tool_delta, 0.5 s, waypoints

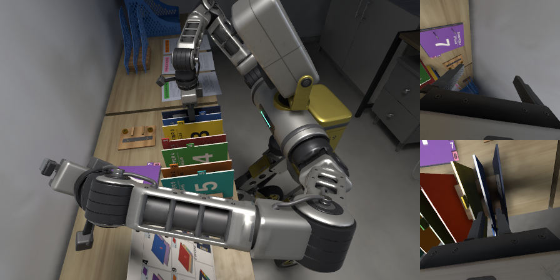R -93 560 643, 0 100 0, -12 0 99, 26. L -290 397 281, -67 49 55, -63 -77 -9, 110. Base. Camera 728, -4 74 68, 100 5 0

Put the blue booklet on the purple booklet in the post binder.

R500500522500500500501 L500500501500500500500 B500500500
